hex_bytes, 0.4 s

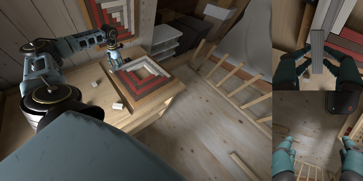R 435 342 -85, 0 100 0, -79 0 61, 112, tips 19 -66 131, 19 66 131, -19 66 131, -19 -66 131. L -141 457 532, -1 100 -1, 81 0 -59, 24, tips 18 19 131, 19 -21 131, -19 -20 131, -19 20 131. Base. Head 38 55. Camera 552, 0 82 57, 100 0 0

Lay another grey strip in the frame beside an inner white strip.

8007FC801800800800000800800800800800800800800800800800800B2FB608818007E6A6CEB5800800800800800800800800800800800800800800800800800
